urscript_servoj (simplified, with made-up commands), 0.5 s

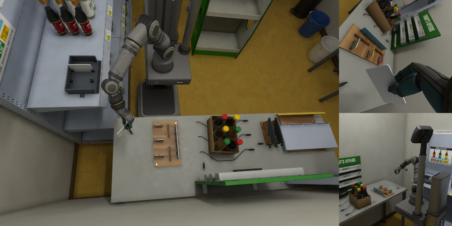R joints 55 21 21 91 41 51 -117, 515 -215 216, 34 -23 -91, 63 77 5, 0, tips 13 33 105, 17 46 106, 3 46 105. Torso joints 536. Base. Camera 782 -100 1098, -34 11 -93, 7 99 9
servoj([0.9654, 0.3722, 0.3680, 1.5965, 0.7217, 0.8960, -2.0486])
rq_move(254)
set_thumb([0.013, 0.033, 0.105])
set_index([0.017, 0.046, 0.106])
set_middle([0.003, 0.046, 0.105])
set_torso([0.536])
set_base([0.000, 0.000, 0.0000])

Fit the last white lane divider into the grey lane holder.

servoj([1.1600, 0.2646, 0.2389, 1.6457, 0.7780, 0.9563, -2.0401])
rq_move(255)
set_thumb([0.013, 0.037, 0.104])
set_index([0.017, 0.043, 0.105])
set_middle([0.003, 0.045, 0.105])
set_base([0.000, 0.000, 0.0003])
